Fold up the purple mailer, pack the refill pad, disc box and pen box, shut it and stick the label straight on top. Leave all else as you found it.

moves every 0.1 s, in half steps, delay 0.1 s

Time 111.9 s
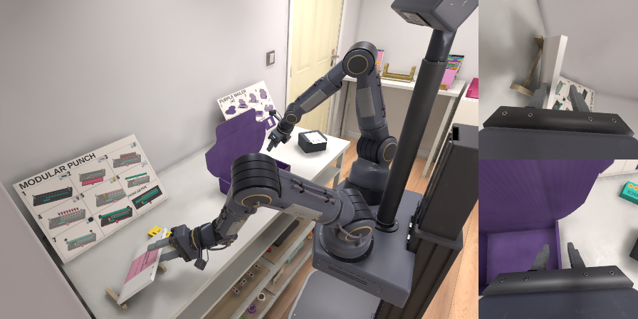C532 R531659528465587534569499573036e597551477 L427665387405528490472404497042e507580362

L503498501500500500497
hold
L502496499500500500497
hold
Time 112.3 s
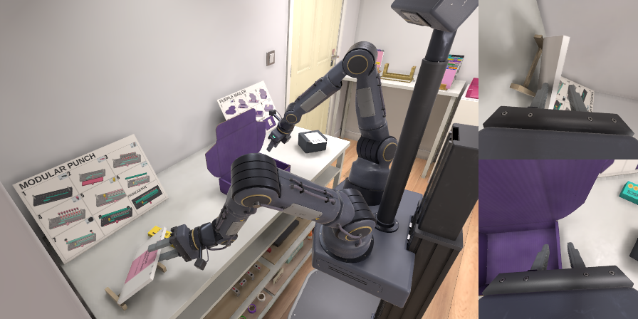C532 R531659528465587534569499573036e597551477 L427665388405528490472404497036e506581362

L502496499500500500497
hold
L503498501500500500497
hold
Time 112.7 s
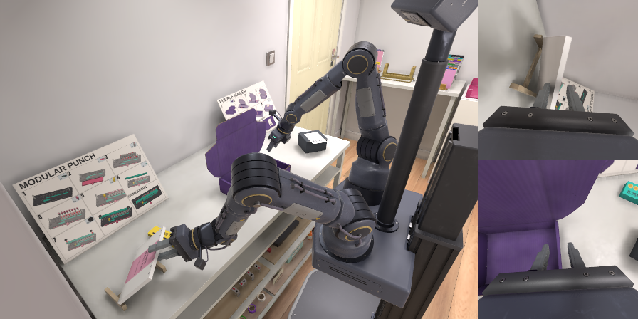C532 R531659528465587534569499573036e597551477 L427665388405528490472404497033e507580362

L503498501501500502497
hold
L504498499500500500497
hold
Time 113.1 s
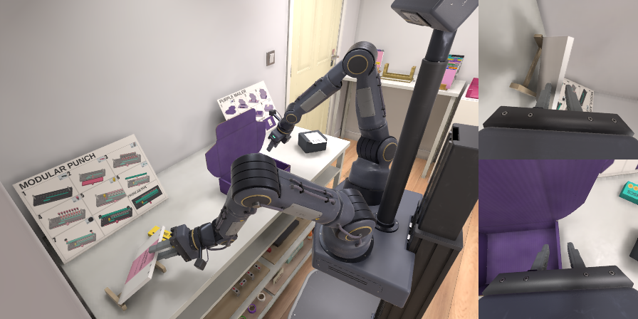C532 R531659528465587534569499573036e597551477 L427665388404528490472404497024e506581362

L502496499500500500497
L503496501
L503496501500500500497
hold
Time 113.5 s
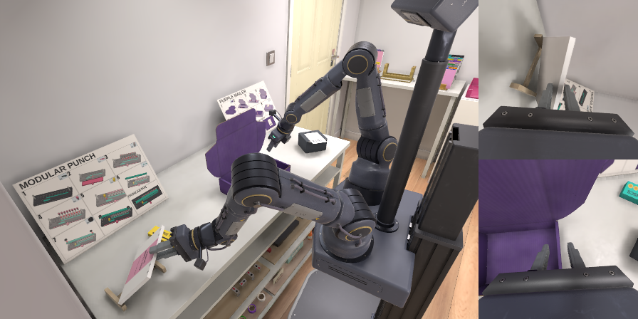C532 R531659528465587534569499573036e597551477 L427665387405528490472404497022e507580362

L503498501501500502497
hold
L502498499500500500497
hold
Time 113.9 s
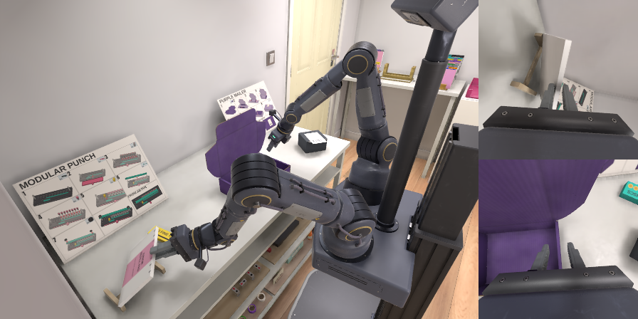C532 R531659528465587534569499573036e597551477 L427665388404528490472404497014e506581362

L502496499500500500497
hold
L503496501501500502497
L503496501501500502497
L504498501
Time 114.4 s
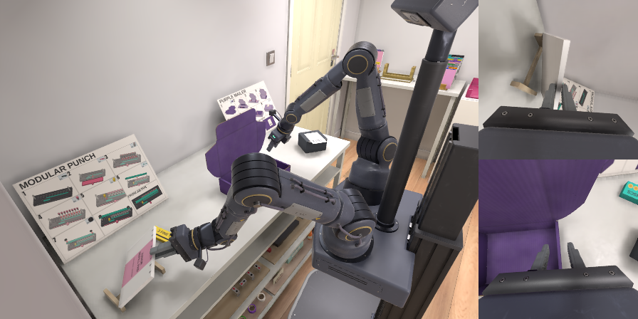C532 R531659528465587534569499573036e597551477 L427665388405528490472404497013e507580362

L512504498500502500500
L523514494500506500500
L529524491500510500500
L528528489501512502497
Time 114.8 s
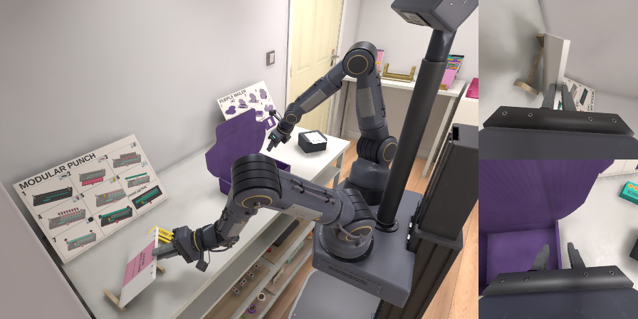C532 R531659528465587534569499573036e597551477 L428666387404528491472404498013e507581361

L521532487501514502500
L515534487502514499540
L507524489502508499540
L503512495501500502540
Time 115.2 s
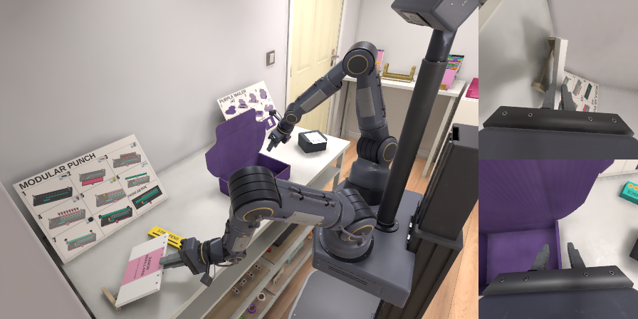C532 R531659528465587534569499573036e597551477 L433674384404528501472404501011e505585357

L500504500501496502540
L499504503500498500540
L501504502500500500540
L500502500500500500533
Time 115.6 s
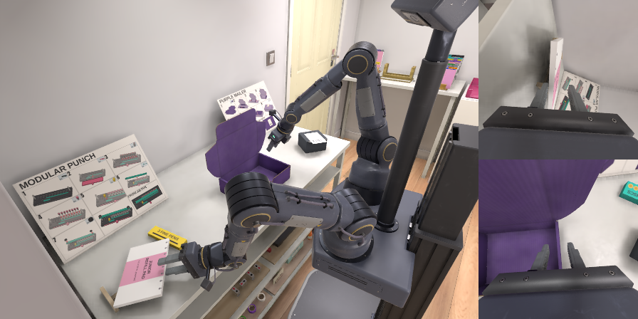C532 R531659528465587534569499573036e597551477 L433676384404527501473404501047e504588356

L500500500
hold
hold
hold
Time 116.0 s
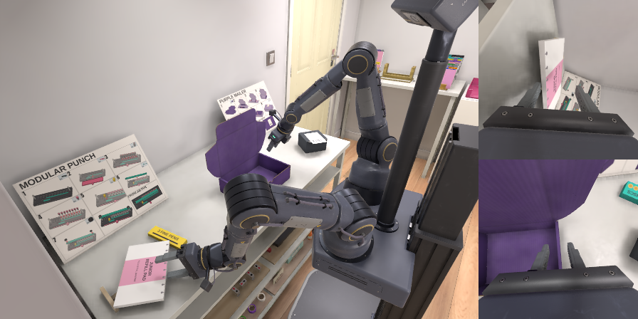C532 R531659528465587534569499573036e597551477 L433677384404527501473404501077e503589356

hold
hold
L493500498500492500500
L480502496500484500500
L474502498500480500500
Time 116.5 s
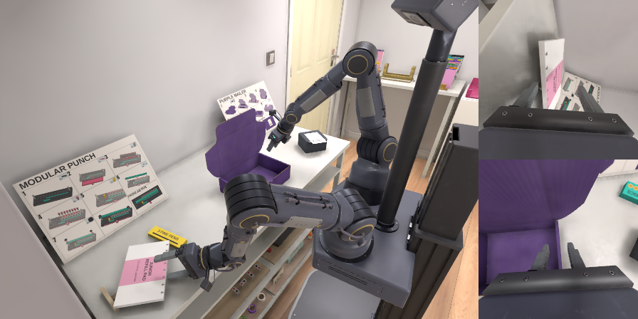C532 R531659528465587534569499573036e597551477 L432677383404527499473404500080e503589357

L478500497501480502460
L491498497501488502460
L500496500500496500460
L504490501
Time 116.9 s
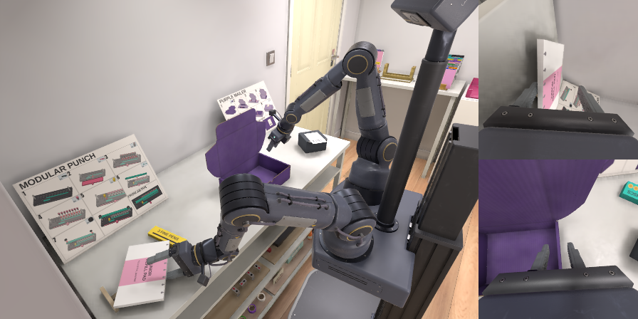C532 R531659528465587534569499573036e597551477 L427678383405527487473404496080e500591361

L504486501500500500460
L505484503500500500460
L507486502500500500470
L504488501
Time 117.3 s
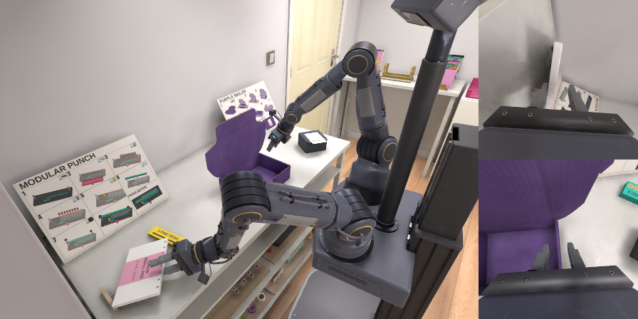C532 R531659528465587534569499573036e597551477 L427676383405527486473404496040e501590361

L502492499
L503494501
hold
hold
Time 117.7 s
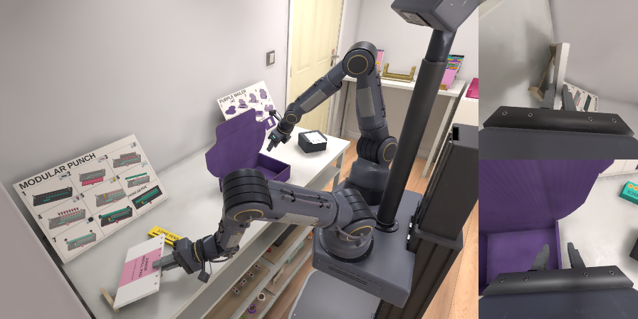C532 R531659528465587534569499573036e597551477 L428675383405527486473404496013e502588361

hold
L502496499501500502497
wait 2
L503498501500500500500
L503498501500500500497
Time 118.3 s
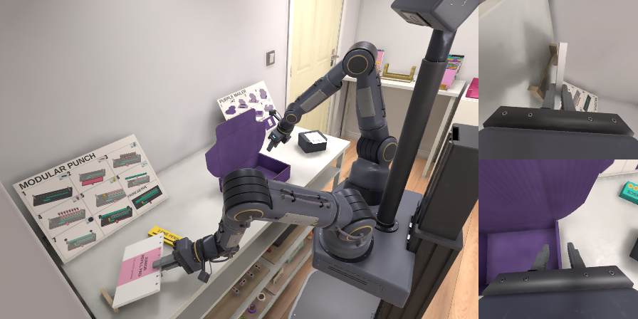C532 R531659528465587534569499573036e597551477 L428674383405527486473404496011e502588361

hold
R506490511 L516486499
R512474525 L540470500
R521456544 L562452497501504502503
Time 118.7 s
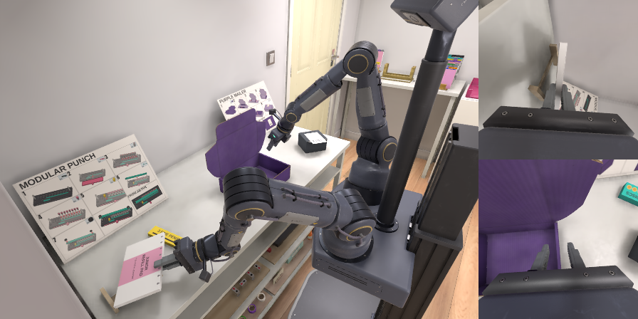C532 R532658529466587534568498573036e597551477 L430673383405528486473404496010e502587361

R526442559 L576440488498512501500
R526434565 L584436479497518499500
R525436563 L585434476497520499500
R521448552 L580436480497520499497
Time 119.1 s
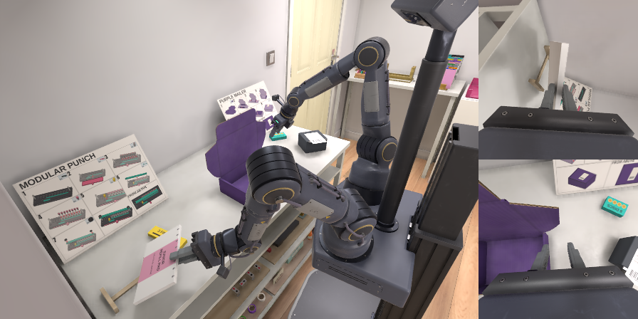C532 R536645541465587534569499573036e608549484 L446661380404529495471404500015e515574357

R516460541 L579436485497520499500
R511474526 L571448506497520497497
R506488511 L554472541497518497500
L531492570497518497497
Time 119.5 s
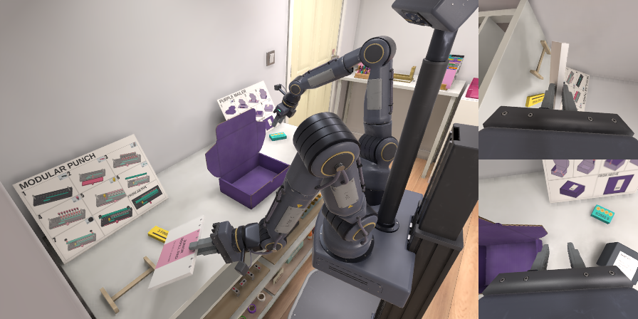C532 R539638549465587534568499573036e615549488 L462649380405531509469405507014e538559357

L513504580495520497497
L508508584495520497497
L511508585494518496497
L517504585494518496497
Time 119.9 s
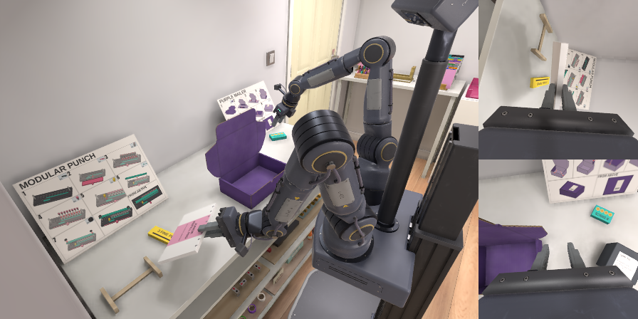C532 R539638549465587534569499573036e615549488 L465651397409535521468407515013e537558359

L521500584494518494500
L525498582494518494497
L529494581494518494500
L534492586492516490497
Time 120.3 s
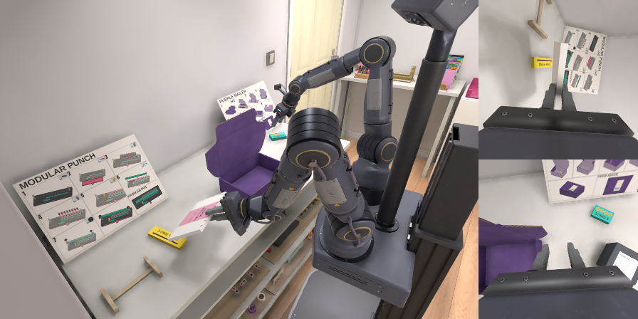C532 R539638549465587534569499573036e615549488 L470652415414541531465409524012e534559362

L536488585492516490500
L539486582492514490500
L543484579494512487497
L546482582493512485500
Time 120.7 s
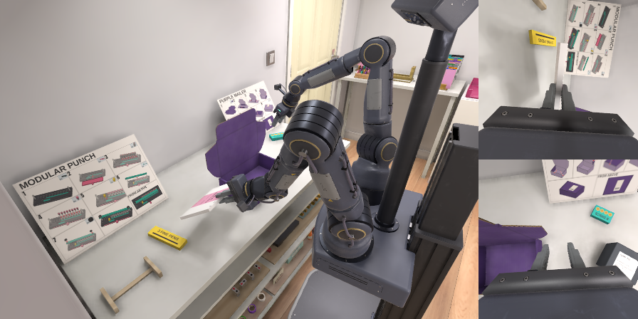C532 R539638549465587534569499573036e615549488 L477650433422550537461414534011e535557367

L548482583491512486500
L548482581491512486500
L549482581493510484500e487500525
R502498499 L549480581494508483500
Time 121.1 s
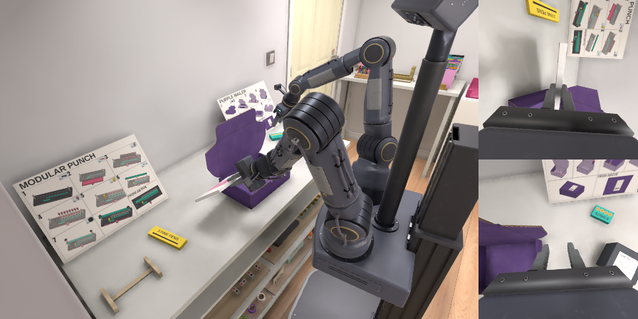C532 R539638549465587534569499573036e615549488 L487646452432561540455422543011e536555373

L551482578494508483500
L551482580493508484500
L554480581492508482500
L553482579494506481500
